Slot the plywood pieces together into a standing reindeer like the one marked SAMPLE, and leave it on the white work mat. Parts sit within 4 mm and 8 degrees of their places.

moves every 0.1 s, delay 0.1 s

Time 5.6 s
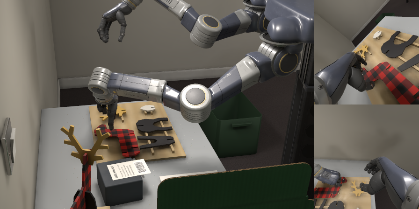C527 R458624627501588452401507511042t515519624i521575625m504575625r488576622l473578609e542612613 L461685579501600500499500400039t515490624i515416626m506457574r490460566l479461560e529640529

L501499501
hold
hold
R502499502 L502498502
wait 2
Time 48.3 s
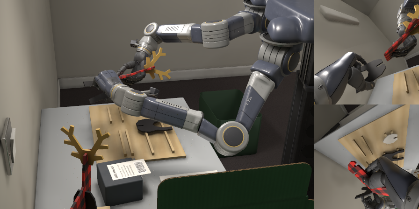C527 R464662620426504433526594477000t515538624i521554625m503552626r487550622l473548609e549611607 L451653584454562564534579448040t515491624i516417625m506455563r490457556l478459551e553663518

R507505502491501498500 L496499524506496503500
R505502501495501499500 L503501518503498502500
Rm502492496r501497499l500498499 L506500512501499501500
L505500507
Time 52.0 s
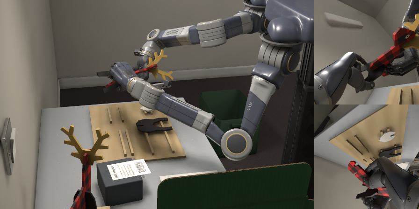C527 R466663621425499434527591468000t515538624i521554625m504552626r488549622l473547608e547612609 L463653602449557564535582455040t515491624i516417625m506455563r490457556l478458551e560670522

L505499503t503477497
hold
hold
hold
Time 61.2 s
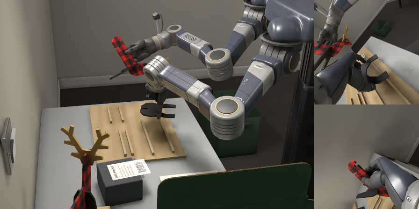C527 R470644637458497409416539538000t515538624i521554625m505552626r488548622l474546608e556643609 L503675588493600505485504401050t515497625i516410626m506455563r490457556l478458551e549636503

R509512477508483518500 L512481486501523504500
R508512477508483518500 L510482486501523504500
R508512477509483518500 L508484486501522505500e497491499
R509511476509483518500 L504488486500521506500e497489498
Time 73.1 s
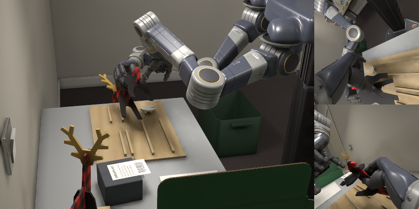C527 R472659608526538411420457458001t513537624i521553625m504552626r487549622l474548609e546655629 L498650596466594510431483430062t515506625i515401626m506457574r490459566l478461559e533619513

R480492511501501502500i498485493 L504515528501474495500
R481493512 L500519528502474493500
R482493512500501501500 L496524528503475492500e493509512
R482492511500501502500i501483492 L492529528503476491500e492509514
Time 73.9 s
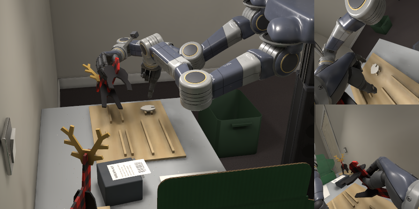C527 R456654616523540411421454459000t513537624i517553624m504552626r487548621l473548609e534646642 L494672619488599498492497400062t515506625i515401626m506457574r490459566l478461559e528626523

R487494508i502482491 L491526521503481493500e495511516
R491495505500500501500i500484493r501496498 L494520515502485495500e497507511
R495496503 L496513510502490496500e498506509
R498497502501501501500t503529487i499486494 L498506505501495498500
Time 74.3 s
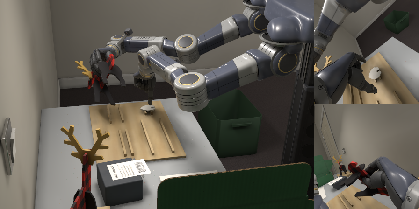C527 R450652619523540411422453459000t513537624i520553625m504552626r487549622l473548609e529641651 L490683628500600500520500402062t515506625i515401626m506457574r490459566l478461559e525631531

Ri500484493 L500502502
hold
Ri498486494
Ri495491496m500495498l501499499
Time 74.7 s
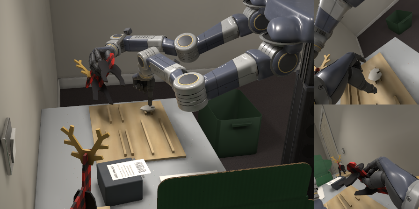C527 R449652620521541411422453459000t515536625i525552625m504551626r487549622l473549609e529641651 L490684628500600500521500402062t515506625i515401626m506457574r490459566l478461559e525631531

hold
Ri497485493l499500500 L501499499
L501499498
Ri498482492m501494497
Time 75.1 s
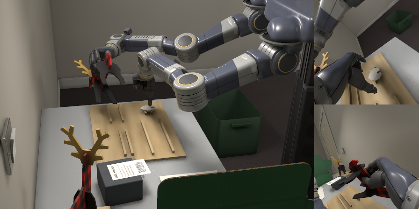C527 R449652620521541411422453459000t515539624i521556626m504552626r487548622l474548609e529641651 L490684628500600500521500402062t515506625i515401626m506457574r490459566l478461559e525631531

Rt500527488i499481491
hold
Ri498482492r501496498
Ri496486494l501499499
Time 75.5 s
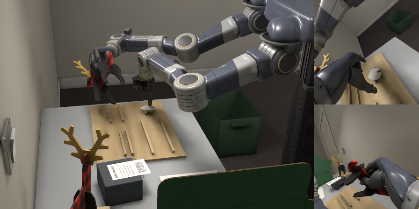C527 R449652620521541411422453459000t515537625i525553625m504552626r487549622l473548609e529641651 L490684628500600500521500402062t515506625i515401626m506457574r490459566l478461559e525631531

hold
Rt501530486m500494497r502494497l500501500
Rt501529487i497485493l499501500
hold
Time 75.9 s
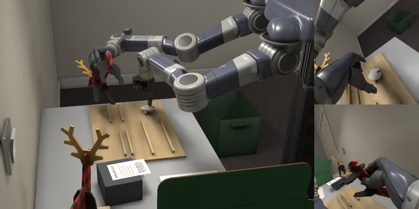C527 R449652620521541411422453459000t515538625i522555625m504552626r487548621l473548609e529641651 L490684628500600500521500402062t515506625i515401626m506457574r490459566l478461559e525631531

Ri499482492r501496498
Ri500480491r500498498 Lt500497500i500503500
L502501500t500489500i500512500
Ri497484493 L502503500t500489500
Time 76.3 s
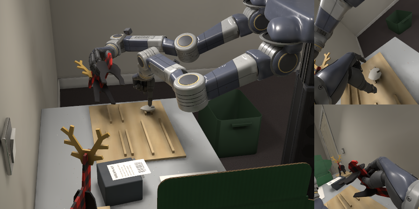C527 R449652620521541411422453459000t515537625i524553625m504552626r487550621l473549608e529641651 L490684628500600500521500402055t515502625i515406626m506457574r490459566l478461559e526632531

Ri496488494l502499500 L501506500t500490500i500510500
Ri496487494l501500500 L501508500t500497500i500504500
Ri497485493 L501510500t500497500i500503500
L501510500t500497500
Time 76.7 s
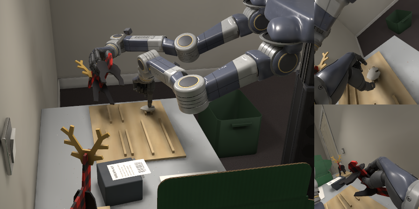C527 R449652620521541411422453459000t515538625i521554625m504552626r487549621l474548608e529641651 L490688628500600500521500402042t515493625i516415626m506457574r490459566l478461559e526634531

Ri499483492r501497499 L501511501
Ri501481491 L502511501t500499500i500502500r500500499
L502510500t500495500i500508500m500500499r500500498l501500499
L501509500t500501500i500501500m500500501r500501500l501500500
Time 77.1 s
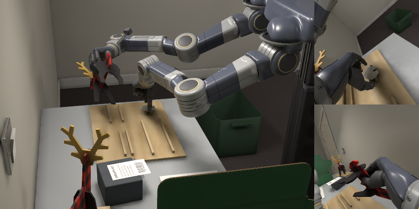C527 R449652620521541411422453459000t515537625i524553625m504552626r487550621l474549609e529641651 L490693628500600500521500402038t515490625i516419626m506457574r490459566l478461559e527637532

Ri496487494l501500500 L501507500t500500499i500497500r500500501
Ri495489495l501499500 L501504500t500501500m500500501r500500501l500500501
Rt501530486i496487494r501495497l499500500
Ri499484493r501496498 L501500500
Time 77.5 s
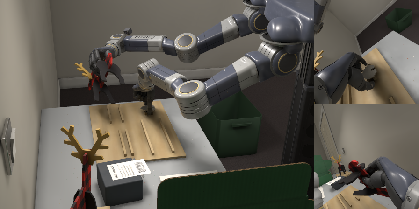C527 R449652620521541411422453459000t515538625i520555625m504552626r487549621l474548609e529641651 L490695628500600500521500402039t515490625i516416626m506457575r490460566l479461559e527638532

Rt501528487i499482492
hold
hold
Ri502480491r500499499
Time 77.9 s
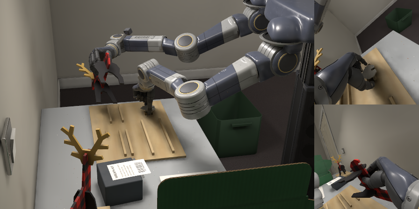C527 R449652620521541411422453459000t515539624i517555625m504552626r488547620l473549609e529641651 L490695628500600500521500402039t515490625i516416626m506457575r490460566l479461559e527638532

hold
hold
Rt500528487i499483492m501493496
hold
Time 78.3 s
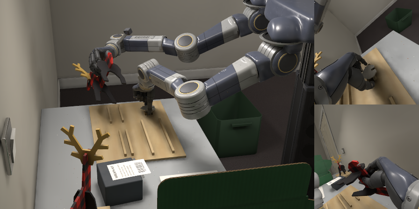C527 R449652620521541411422453459000t515538625i523554625m504552626r487550621l473549609e529641651 L490695628500600500521500402039t515490625i516416626m506457575r490460566l479461559e527638532

Ri497485494m500493497l502499500 L501497500
Ri495488495 L501494500
L501490500e498494499
Ri498484492m501493496l499500500 L501485500e498492498
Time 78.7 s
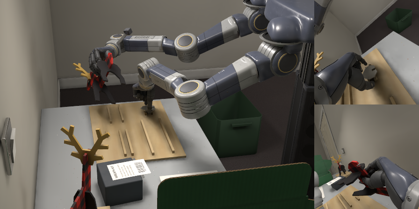C527 R449652620521541411422453459000t514538624i521555626m503552626r487550621l474549609e529641651 L490693628500600500521500402039t515490625i516416626m506457575r490460566l479461559e527637532

L502482500e498491498
Rt501528487l500499500 L502482500e498491499
Ri495487494l502498499 L501484500e498493500
L501488500e498495501
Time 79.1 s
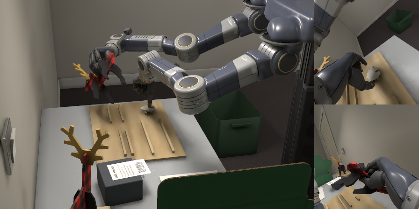C527 R449652620521541411422453459000t514537625i525552624m504552626r487550621l473549609e529641651 L490686628500600500521500402039t515490625i516416626m506457575r490460566l479461559e526633531

R502499500 L501493500e499497500
Rt502529487i499484493l498501500 Le500499500
Ri500482492
hold
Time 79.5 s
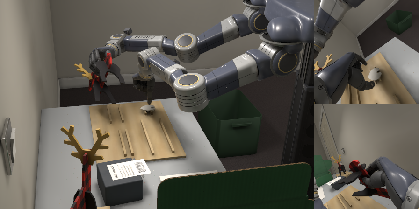C527 R449652620521541411422453459000t514538624i519554625m504552626r487549621l474548608e529641651 L490684628500600500521500402039t515490625i516416626m506457575r490460566l479461559e526632531

hold
Ri497485493l502499500
hold
hold
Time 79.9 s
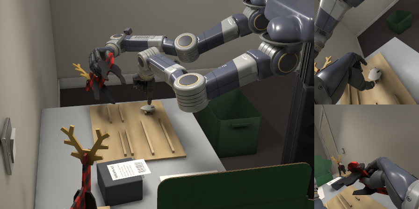C527 R449652620521541411422453459000t514537625i523553625m504552626r487550621l474549609e530641651 L490684628500600500521500402039t515490625i516416626m506457575r490460566l479461559e526632531

L501502500
L501506500
L501512500
L501516500500500501500
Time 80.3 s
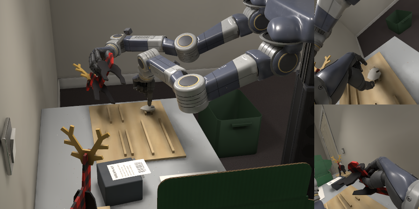C527 R449652620521541411422453459000t514537625i523553625m504552626r487550621l474549609e530641651 L490686628500600500521500402039t515490625i516416626m506457575r490460566l479461559e526633531

L501517500
L501516500
L501513500
L501508500
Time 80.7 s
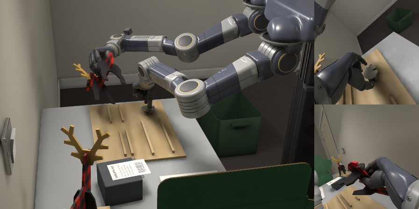C527 R449652620521541411422453459000t514537625i523553625m504552626r487550621l474549609e530641651 L490694628500600500521500402039t515490625i516416626m506457575r490460566l479461559e527638532

Rt503530486r501497499l499499499 L501503500
Le499498500
hold
hold
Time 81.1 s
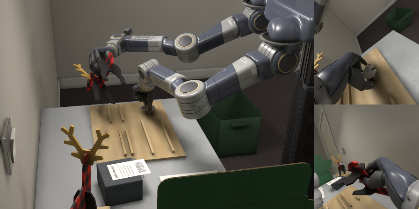C527 R449652620521541411422453459000t515537625i523553625m504552626r487550621l473548608e530641651 L490695628500600500521500402039t515490625i516416626m506457575r490460566l479461559e527638532

L501496500
L501492500
L501487500
Ri496484493l502500500 L501483500
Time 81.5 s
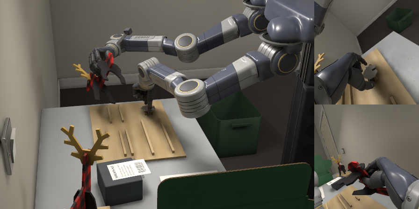C527 R449652620521541411422453459000t515537625i523553625m504552626r487550621l473548608e529641651 L490692628500600500521500402039t515490625i516416626m506457575r490460566l479461559e527636532

L502482500
Ri498483492l500501501 L502483500
L501486500
L501490500e498493500
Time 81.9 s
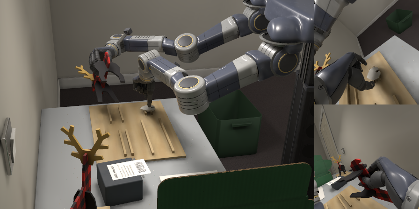C527 R449652620521541411422453459000t515539624i516555625m504552626r488548621l473549609e529641651 L490685628500600500521500402039t515490625i516416626m506457575r490460566l479461559e526633531

hold
hold
Rt502528487i503481491m501492496
hold
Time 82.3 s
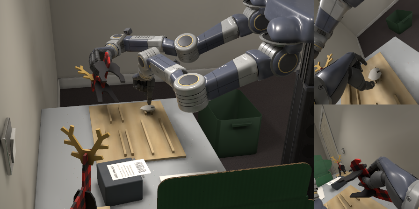C527 R449652620521541411422453459000t515539624i517555625m504552626r488548621l473549609e529641651 L490684628500600500521500402039t515490625i516416626m506457575r490460566l479461559e526632531

hold
Rt500528487i497483492
hold
hold
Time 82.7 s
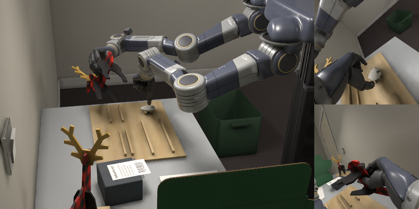C527 R449652620521541411422453459000t516538624i520554625m505552626r487550621l473549609e529641651 L490684628500600500521500402039t515490625i516416626m506457575r490460566l479461559e526632531

hold
hold
L501502501
L501505501
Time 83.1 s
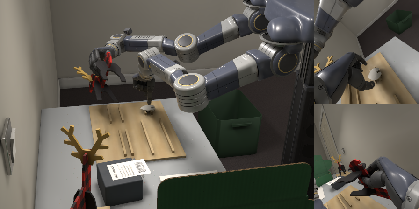C527 R449652620521541411422453459000t516538624i519554625m505552626r488549621l473549609e529641651 L490685628500600500521500402039t515490625i516416626m506457575r490460566l479461559e526632531

L502511500
L501516500
L500517500
L501516500
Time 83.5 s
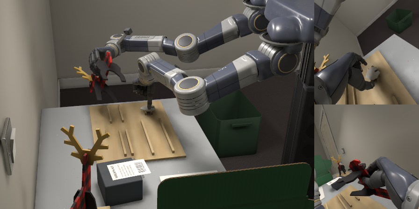C527 R449652620521541411422453459000t516538624i519554625m505552626r488549621l473549609e529641651 L490691628500600500521500402039t515490625i516416626m506457575r490460566l479461559e526636532

L502512500
L502508500
Rt499528487i501482492 L501503500
hold
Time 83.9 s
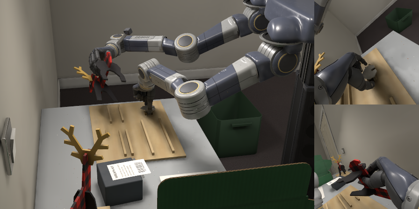C527 R449652620521541411422453459000t515538624i519554625m505552626r488549621l473549609e529641651 L490695628500600500521500402039t515490625i516416626m506457575r490460566l479461559e527638532

hold
Ri503481491r500499500
hold
hold
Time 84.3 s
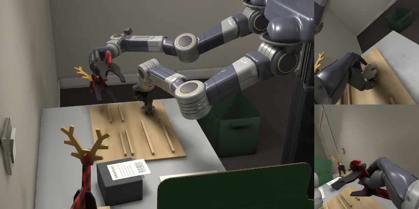C527 R449652620521541411422453459000t514538624i520554625m505552626r487550622l473549609e529641651 L490695628500600500521500402039t515490625i516416626m506457575r490460566l479461559e527638532

Ri500483492r501497498
hold
Ri498485494r501496498l500499500
Rt501529487i496488495m500492496r500496498l502498499
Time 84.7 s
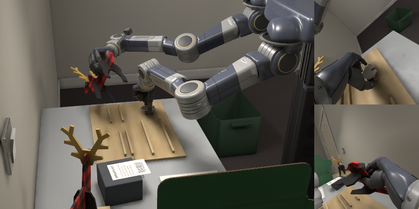C527 R449652620521541411422453459000t514537624i524553625m505552626r488551622l473549609e529641651 L490695628500600500521500402039t515490625i516416626m506457575r490460566l479461559e527638532

hold
Ri497485493
hold
Rt502529487r501497499l500501500 Lt500496500i499503500
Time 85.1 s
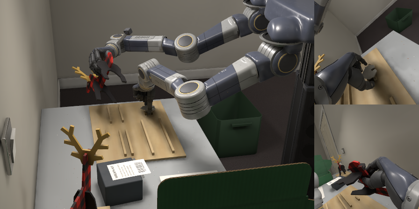C527 R449652620521541411422453459000t514538624i522554625m504552626r487550621l474548608e529641651 L490695628500600500521500402039t515490625i516416626m506457575r490460566l479461559e527638532

Lt500495500i499504500
Li500504500
Ri498484493l499501500 Lt500496500i500505500
Li500505500
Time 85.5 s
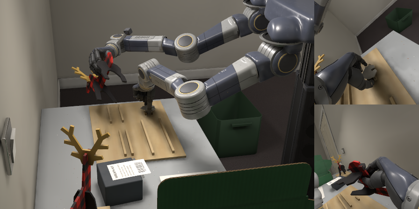C527 R449652620521541411422453459000t514538624i520554625m504552626r487550622l474549608e529641651 L490695628500600500521500402031t515485625i515421626m506457575r490460566l479461559e527638532

Lt500496500i500505500
Ri501482491 Lt500496500i500506500
Lt500496500i500506500
Lt500499499i500503499
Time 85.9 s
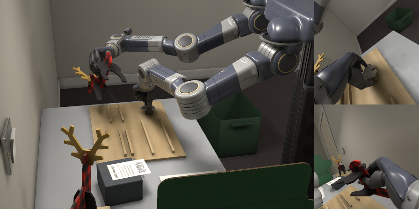C527 R449652620521541411422453459000t514538624i523553625m504552626r487550622l473550608e529641651 L490695628500600500521500402026t515482625i515425626m506457575r490460566l479461559e527638532

Rt502530486i495490495r501494497 Lt501493499i501507499m500500499r500500499l500500499
Rt503531486i494492497 Lt501486497i502512497m500500497r500500497l501500497
Lt501483497i502515497
Ri496485493r501496498 Lm500500497r500500497l501499497
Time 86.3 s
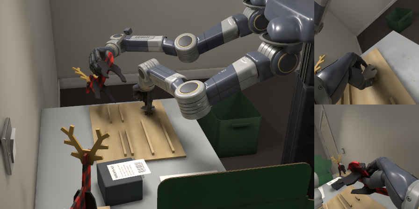C527 R449652620521541411422453459000t514538624i523555626m504552626r487550621l473550608e529641651 L490695628500600500521500402024t515481624i515427625m506457573r490460564l479461558e527638532

Ri497482492r501498499 Lt501484497i501516497m500500497r500500497l501499497
Rt502528487i498481491 Lm500500497r500500497
Lm500500497r500500497l500500498
Ri494485493r501496498
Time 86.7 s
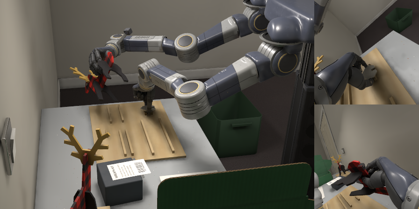C527 R449652620521541411422453459000t515537625i527551624m504552626r487552622l473550608e529641651 L490695628500600500521500402024t515481624i515427625m506457569r490460561l479460554e527638532

Rt503530486i493489495r501494497 Lm500500497r500499497l500500498
hold
Ri497484493r501497498 L501496500m500500497r500499498l500499498
L501492500e498494500
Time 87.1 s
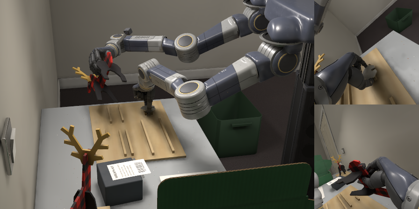C527 R449652620521541411422453459000t515538624i523555626m504552626r488550621l473550608e529641651 L490695628500600500521500402024t515481624i514427625m507457565r490459558l479460552e527638532

L502485499501500501500m500499498r500499498l500499499e498492498
R502499499499500502500 L502479497501500502500e499490494
R502498497499501505500 L505473492502499505500e503489485
R501497494500502508500 L508468487504498510500m500499499r499498499l500499500e509490475
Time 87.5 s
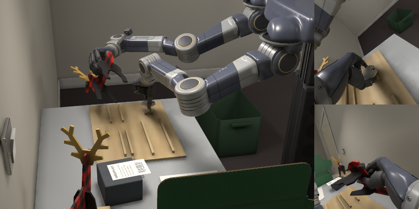C527 R449652619520541411423451460000t515538624i525554625m504552626r488551621l473550608e530641651 L490688627497600501521502402025t515481624i514427625m506456564r490458556l478459551e527635530

R501496491500503513500 L511466479507497515500e518493464
R502495489499503516500i495483492r500498499 L514467473509497519500
R501495488499504518500 L516468469510497521500
R500496487499505520500 L517469468510497522500
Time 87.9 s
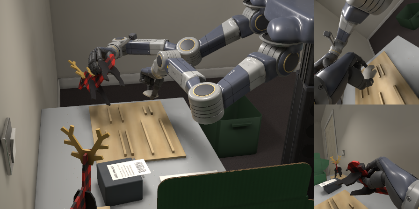C527 R449651615508543410432436464000t516537624i527552625m504552626r488552621l473550608e531643646 L494673617472595512523519405025t515481624i514427625m506455563r490457556l478458551e535631514

R500497487499505520500t503530486m500491495r501495498 L517469469510497523500
R501496488499505520500e504501489 L516469469510497524500
R504495489499504519500 L512471467510498523500
R509494490499503517500t504531486i492484491 L507474464509500522500
